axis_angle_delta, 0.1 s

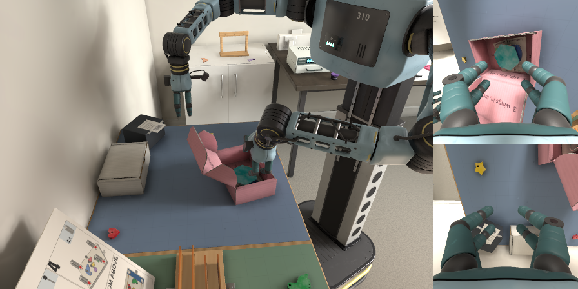R 501 -304 179, -1 0 -100, 45 89 -1, 38, tips 19 -27 131, 19 27 131, -19 27 131, -19 -27 131. L 434 6 133, -16 -47 -87, 32 81 -50, 54, tips 18 33 131, 19 -37 131, -19 -37 132, -19 37 132. Base. Camera 878 539 690, -41 -69 -59, -85 53 -2

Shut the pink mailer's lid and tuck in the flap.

right position: 5.6 3.5 2.4; rotation: -0.01 -0.03 -1.00 22.3; gripper: 3.8; thumb: 0.0 0.0 0.0; index: 0.0 0.0 0.0; middle: 0.0 0.0 0.0; ring: 0.0 0.0 0.0
left position: 0.8 4.7 -1.4; rotation: -0.90 0.34 0.25 21.6; gripper: 3.3; thumb: 0.0 -1.2 0.0; index: 0.0 1.2 0.0; middle: 0.0 1.1 0.0; ring: 0.0 -1.2 0.0
base: 0.0 0.0 0.0
